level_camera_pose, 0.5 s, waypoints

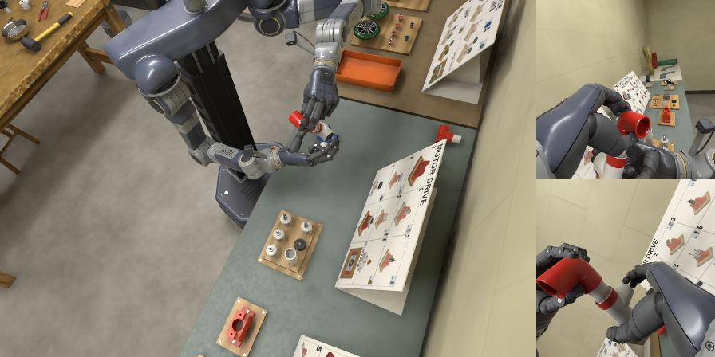R 20 785 564, 73 -37 57, 60 -3 -80, 77, tips 15 1 124, 23 92 125, 6 93 125, -10 41 66, -22 40 59. L -27 709 545, -45 74 -49, -17 47 87, 26, tips 16 -25 124, 24 -66 125, 6 -65 125, -10 -43 56, -22 -42 51. Base. Camera 1072, -14 87 48, 99 16 0
R505696391573463557560497420077t500500500i500500500m500500500r500500500l500500500 L493677386455574451483547587026t500500500i500500500m500500500r500500500l500500500 B500500500

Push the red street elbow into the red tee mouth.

R504696391573463557560497420077m501501499r500499500l500499501 L496678387448570452479544587010t503468488i497518494m499515493r500501500
